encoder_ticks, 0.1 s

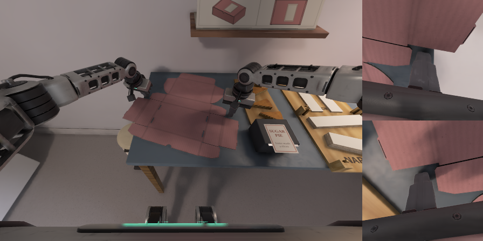R joints 80 38 -105 77 87 -68 59, 509 -229 16, 0 0 -100, 31 95 0, 0. L joints 70 24 -85 54 72 -55 14, 637 179 18, 35 -11 -93, 31 95 0, 0. Torso joints 405. Base. Head 0 53. Camera 115 0 489, 60 0 -80, 0 -100 0
2962,2477,857,2923,3037,1274,2716,0,2843,2323,1080,2658,2865,1417,2209,0,405,0,0,2048,2047,2651

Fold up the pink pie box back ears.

2951,2470,857,2908,3035,1282,2710,0,2834,2312,1082,2636,2865,1427,2199,0,405,0,0,2048,2047,2651
